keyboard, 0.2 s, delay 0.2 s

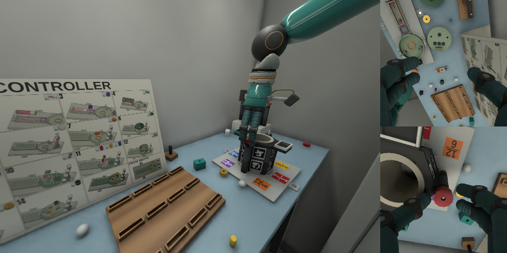R 176 157 338, -2 100 0, -59 -2 -81, 32, tips 0 -25 145, 12 24 147, -12 24 146. L -380 -3 46, 0 100 0, -28 0 96, 62, tips 0 40 145, 12 -39 146, -12 -39 146. Base. Head -46 20. Camera 289, 0 34 94, 100 0 0

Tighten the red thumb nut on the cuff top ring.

R> q24
